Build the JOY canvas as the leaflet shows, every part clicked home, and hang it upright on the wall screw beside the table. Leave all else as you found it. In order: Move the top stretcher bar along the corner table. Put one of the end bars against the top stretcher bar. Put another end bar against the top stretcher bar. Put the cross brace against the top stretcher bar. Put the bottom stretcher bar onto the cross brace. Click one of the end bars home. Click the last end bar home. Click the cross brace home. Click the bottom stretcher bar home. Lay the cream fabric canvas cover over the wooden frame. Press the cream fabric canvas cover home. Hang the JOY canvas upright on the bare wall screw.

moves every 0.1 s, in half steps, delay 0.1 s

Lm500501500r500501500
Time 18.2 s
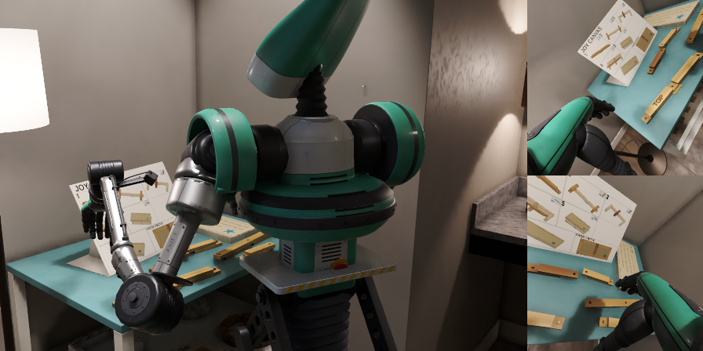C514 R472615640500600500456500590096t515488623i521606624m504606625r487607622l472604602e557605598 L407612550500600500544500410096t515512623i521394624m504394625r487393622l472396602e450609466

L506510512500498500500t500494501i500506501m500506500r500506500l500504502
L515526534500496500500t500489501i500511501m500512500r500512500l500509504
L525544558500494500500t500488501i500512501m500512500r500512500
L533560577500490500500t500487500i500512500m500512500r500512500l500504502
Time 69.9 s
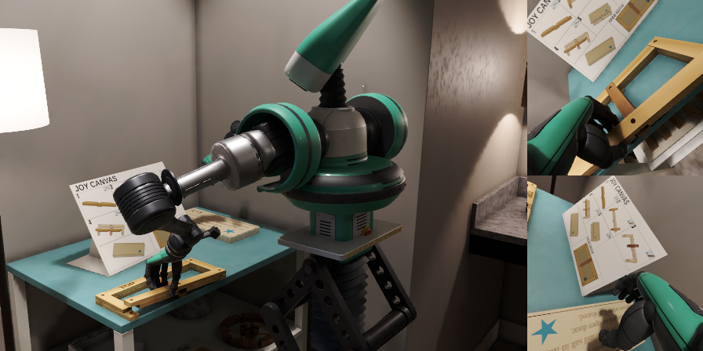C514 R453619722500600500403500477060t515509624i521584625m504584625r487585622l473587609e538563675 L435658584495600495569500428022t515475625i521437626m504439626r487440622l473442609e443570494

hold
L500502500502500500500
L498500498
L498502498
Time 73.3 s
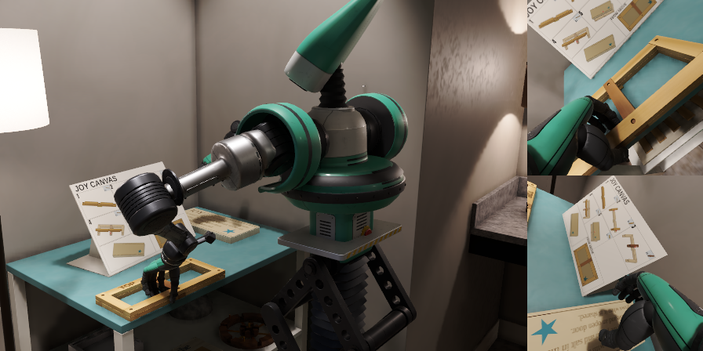C514 R453619722500600500403500477060t515509624i521584625m504584625r487585622l473587609e538563675 L434662584500600500569500428038t515480625i521427626m504427626r487427622l472426609e444570492

L496486500498498500500
L486460498498496500500
L456452493498486498500
L412468485496474494500
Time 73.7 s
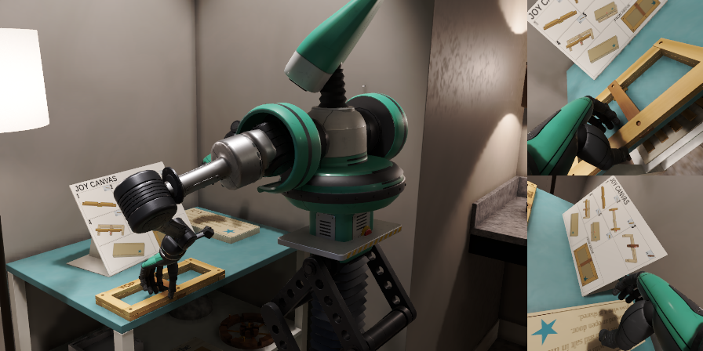C514 R453619722500600500403500477060t515509624i521584625m504584625r487585622l473587609e538563675 L432657583500600500571500429038t515480625i521427626m504427626r487427622l472425609e444569491

L382486480492466490500e488482510
L372492478492462490500
L384490480494464492500
L404494484496470492500
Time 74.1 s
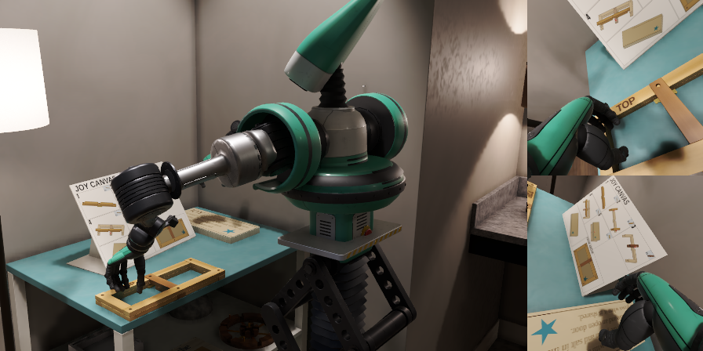C514 R453619722500600500403500477060t515509624i521584625m504584625r487585622l473587609e538563675 L409654579507600496586492449037t515480625i521427626m504427626r487427622l472425609e442565493

L432502489498480496500
L468516495498490498500
L492526498
L502526500
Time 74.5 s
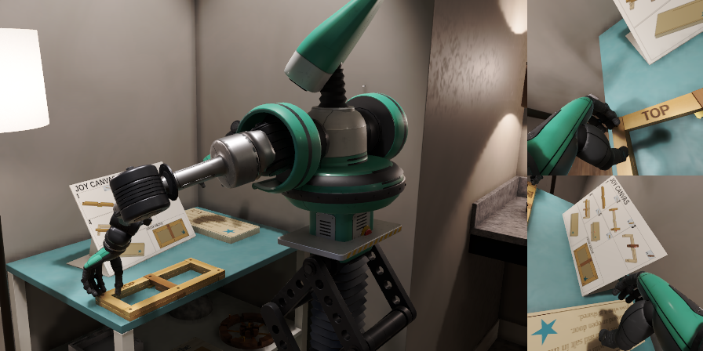C514 R453619722500600500403500477060t515509624i521584625m504584625r487585622l473587609e538563675 L398656577512599495591487460037t515480625i521427626m504427626r487427622l472425609e440567496

L502524498
L504528496
L506530496
L506530496i501495501m500496502
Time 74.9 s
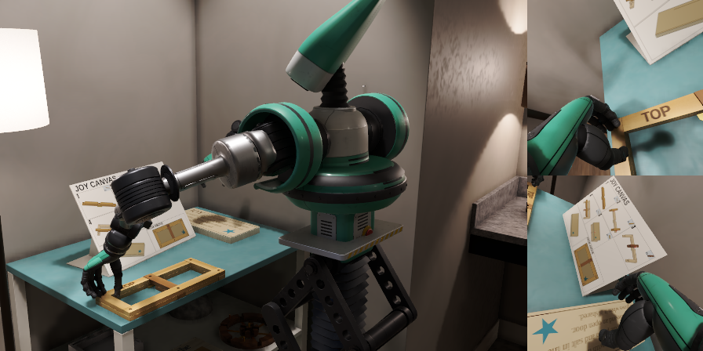C514 R454619722499600500403499477060t515509624i521584625m504584625r487585622l473587609e538563675 L397657577509600497591490460033t515480625i520431624m504431624r487427622l472425609e440568497

Li501494501m500495502
Li501493502m500493503
Li501492502
L514516500496504496500i501491503m500491503
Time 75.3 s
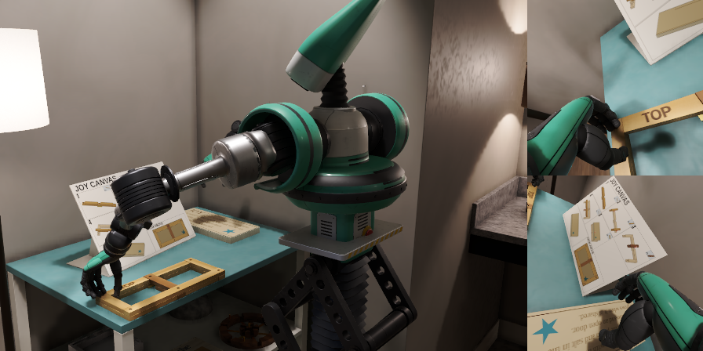C514 R453619722499600500403499477060t515509624i521584625m504584625r487585622l473587609e538563675 L396657577509600497591491460033t515479625i521432624m504432624r487427622l472425609e440568497

L520498510496508496500i501490503m500491503
L537488535498520494500i502491502m500491502
L557490569498534496500
L575490591500544498500i501500500m500501500e485512540
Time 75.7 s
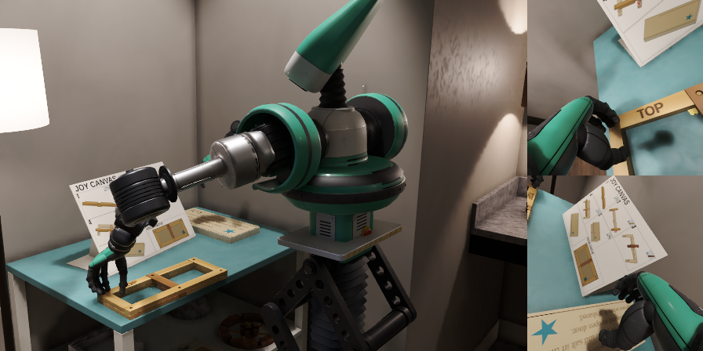C514 R453619722500600500403500477060t515509624i521584625m504584625r487585622l473587609e538563675 L401656581510599495587489452042t515479625i522422627m504422627r487427622l472425609e440568497

L584492599500548500500i499504499m500505499
L584494601500550500500i499505499m500505499
L584496599500550500500i499504499
L580496599500550500500
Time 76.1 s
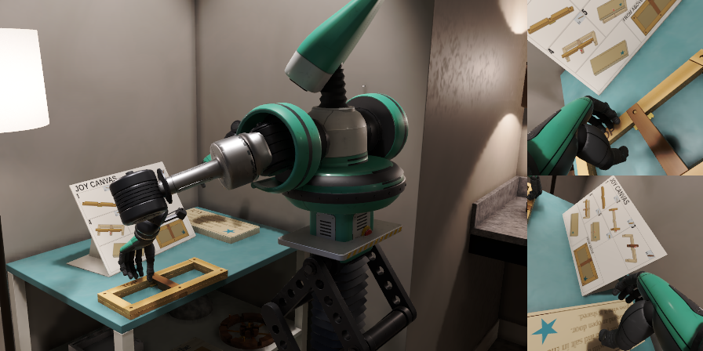C514 R453619722500600500403500477060t515509624i521584625m504584625r487585622l473587609e538563675 L416655599508599491569488429039t515479625i521426626m504426626r487427622l472425609e437571507

L582496599500550500500m500501500e489516574
L582496599500548500500e491512582
L578496595502546500500e495510582
L569496585502542500500
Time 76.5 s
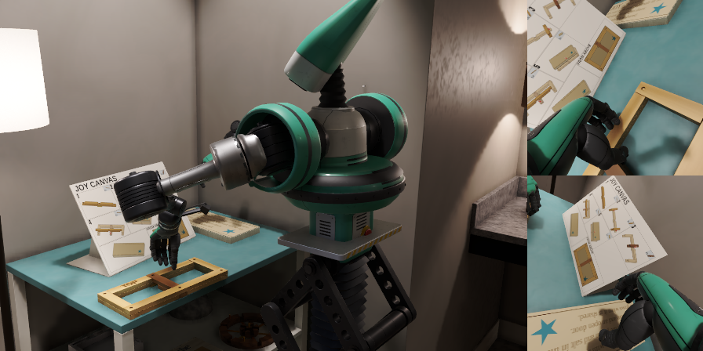C514 R453619722500600500403500477060t515509624i521584625m504584625r487585622l473587609e538563675 L434654622504599488537488408037t515479625i521427625m504427626r487427622l472425609e434575522

L557496569500534500500
L541504547500524500500
L518518522
L504526504
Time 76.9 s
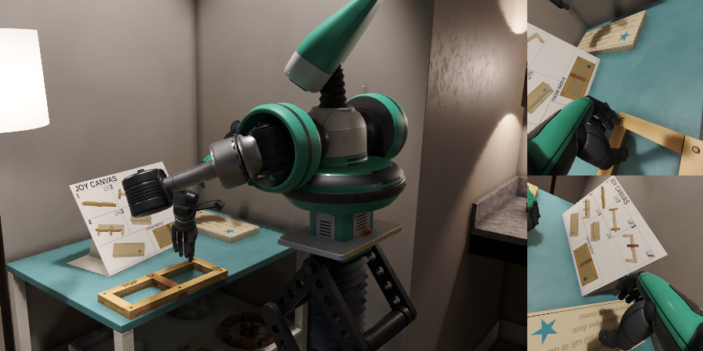C514 R453619722500600500403500477060t515509624i521584625m504584625r487585622l473587609e538563675 L444654635501599488515488402037t515479625i521427625m504427626r487427622l472425609e435577536

L500526498
L500522498
L502528496
L502530494
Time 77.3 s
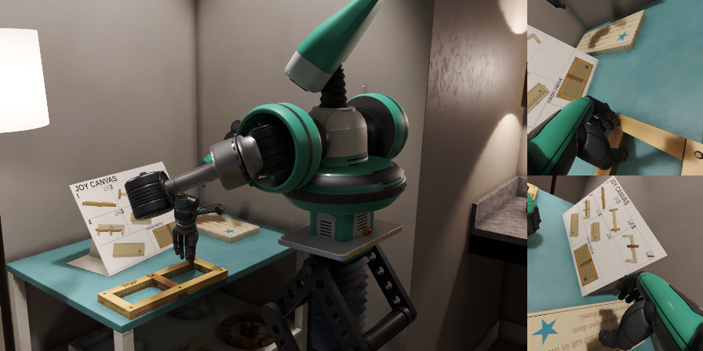C514 R453619722499600500403500477060t515509624i521584625m504584625r487585622l473587609e538563675 L444657636501599490515490402034t515479625i521431624m504430625r487427622l472425609e436579538

L502528492496500498500i500495502m500497501
Li501493502m500495501
Li501492503m500494502
Li501491503m500494502
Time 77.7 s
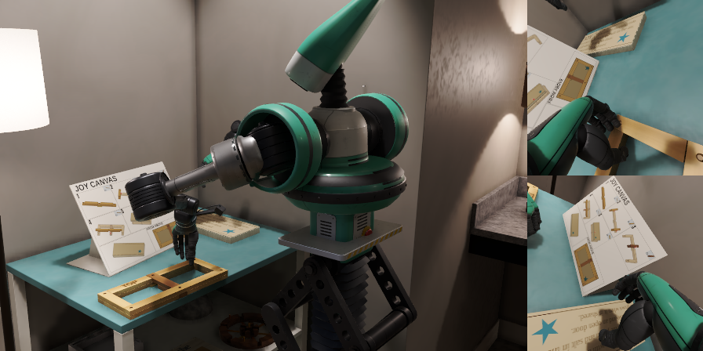C514 R453619722499600500403500477060t515509624i521584625m504584625r487585622l473587609e538563675 L444657637501600491515491402032t515479625i520433624m504431624r487427622l472425609e436580538

L496516484494498498500i501490503m500494502
L488496472492492498500i501489502m500494502
L467486451492480500500i501489502
L439486425496464500500m500500501e491478432
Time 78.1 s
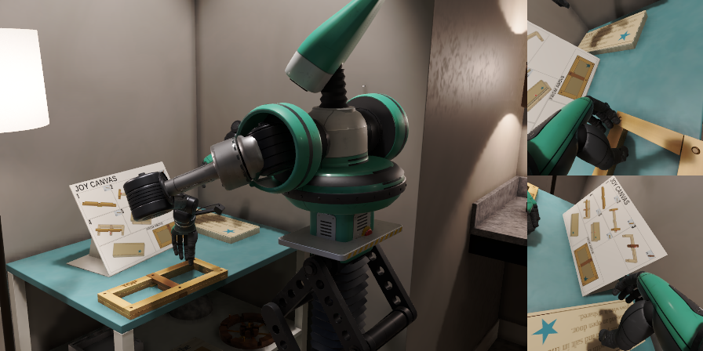C514 R453619722499600500403500477060t515509624i521584625m504584625r487585622l473587609e538563675 L443656633502599489519489402040t515479625i522423626m504424626r487427622l472425609e435579536

L426488405498454500500i500503499m500503499e495476414
L422490397500452500500i499507499e501476412
L431492407500456500500i499506499
L441496423498462498500m500501500
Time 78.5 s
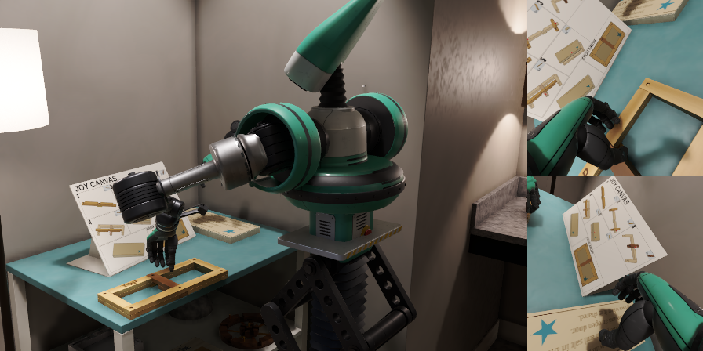C514 R453619722500600500403500477060t515509624i521584625m504584625r487585622l473587609e538563675 L428654614505599490548489413038t515479625i521426626m504427625r487427622l472425609e435575520

L459504449498474500500
L482520476
L496528494500498500500
L502526500
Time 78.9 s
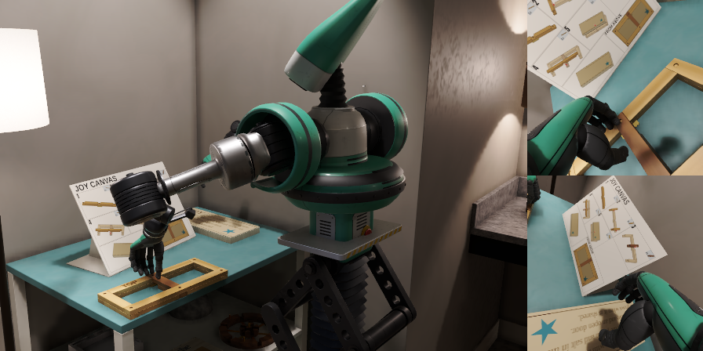C514 R453619722500600500403500477060t515509624i521584625m504584625r487585622l473587609e538563675 L421656605507599491560489421037t515479625i521427626m504428625r487427622l472425609e436573511

L502522498
L502528496
L504530496i501497501
L504528494i501495501
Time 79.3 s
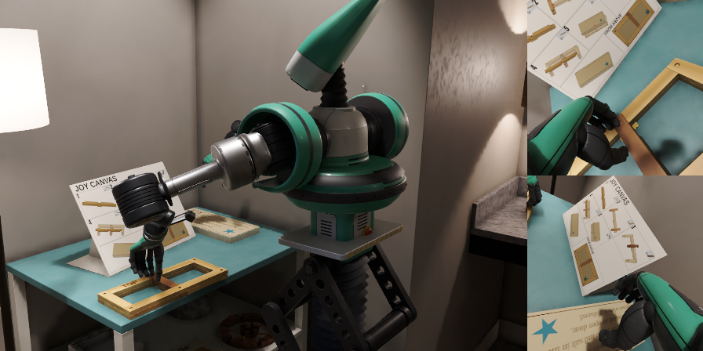C514 R453619722499600500403499477060t515509624i521584625m504584625r487585622l473587609e538563675 L421657606506600493561491421034t515479625i520432624m504430624r487427622l472425609e436574511

Li501493501m500497501
Li501492502m500496502
Li501491502m500495502
L508516488494502496500i501490503
L514496482494506496500i502490503m500495503
